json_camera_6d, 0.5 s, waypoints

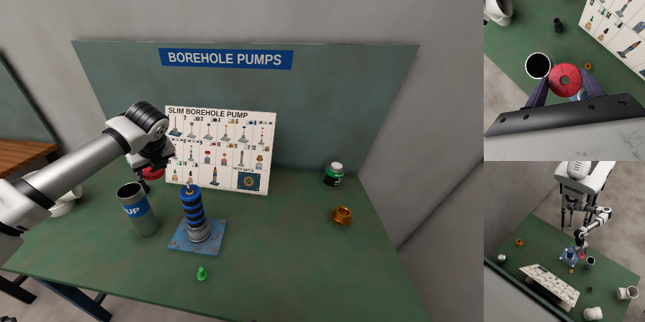R -273 26 562, -35 48 80, 73 -40 56, 62. Base. Head 5 36. Camera 647, 0 -81 -59
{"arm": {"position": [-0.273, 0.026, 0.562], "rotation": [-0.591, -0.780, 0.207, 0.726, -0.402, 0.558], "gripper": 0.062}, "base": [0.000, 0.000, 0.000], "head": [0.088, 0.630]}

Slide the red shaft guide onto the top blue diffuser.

{"arm": {"position": [-0.173, 0.037, 0.537], "rotation": [-0.655, -0.738, 0.162, 0.653, -0.446, 0.612], "gripper": 0.053}, "base": [0.000, 0.000, 0.000], "head": [0.088, 0.630]}
